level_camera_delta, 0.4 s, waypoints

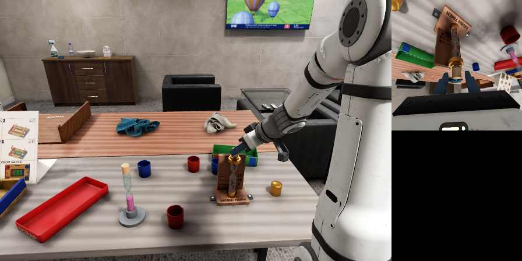R 147 403 723, -48 72 50, -72 0 -69, 40. Camera 620, 0 42 91, 100 -1 0

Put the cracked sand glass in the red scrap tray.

R493509507500500500500
